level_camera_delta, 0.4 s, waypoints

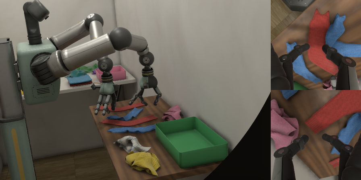R 21 598 1826, -1 100 0, -99 -1 13, 30, tips 0 -26 144, 23 100 131, 0 22 146, -23 101 131. L -185 604 1805, 0 100 -1, 45 1 89, 28, tips 0 24 145, 23 -101 131, 0 -22 147, -23 -102 129. Base. Camera 686, -3 27 96, 100 9 0

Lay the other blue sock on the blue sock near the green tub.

R435510607500525500503t500501501i500502498m500502501r500501499 L493496565500506499501t500501500i500498498m500498500r500500500 B500500500
